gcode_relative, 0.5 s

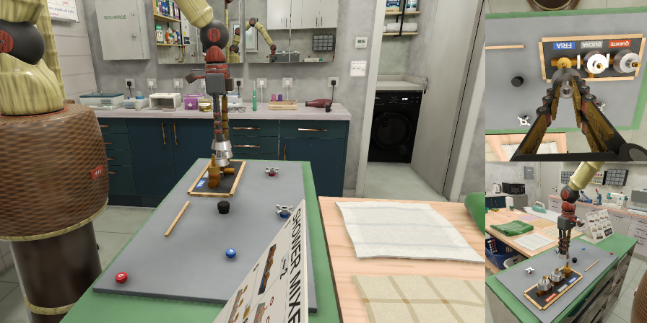R 570 101 1073, 2 0 -100, -1 100 0, 21. Base. Camera 778 -817 1307, -14 93 -33, 99 14 -2

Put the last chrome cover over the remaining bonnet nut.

G91 G1 X-19.1 Y-3.6 Z-14.6 A0.0 B0.0 C0.0 S15.2
